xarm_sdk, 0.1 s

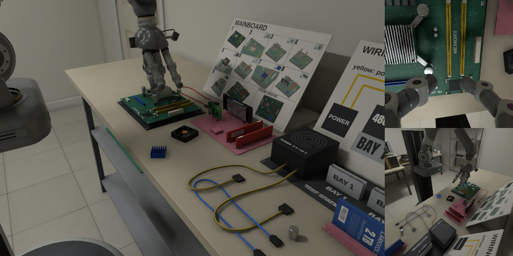R 504 100 107, 0 -17 -99, -4 -98 17, 31, tips 0 -28 176, 30 116 165, 0 26 178, -30 125 157. Camera 143 -760 434, 44 76 -47, 86 -51 -2
arm.set_servo_cartesian([504.0, 99.9, 107.2, 170.1, -0.5, -2.3])
arm.set_gripper_position(172)
arm.move_thumb(0.0, -28.2, 175.6)
arm.move_index(30.3, 115.5, 164.8)
arm.move_middle(0.0, 25.9, 178.2)
arm.move_ring(-30.3, 125.0, 156.7)

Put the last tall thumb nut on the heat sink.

arm.set_servo_cartesian([502.4, 44.8, 112.1, 170.5, -0.2, -1.7])
arm.set_gripper_position(174)
arm.move_thumb(0.0, -28.4, 175.5)
arm.move_index(30.3, 120.1, 160.8)
arm.move_middle(0.0, 25.7, 178.2)
arm.move_ring(-30.3, 124.6, 157.1)
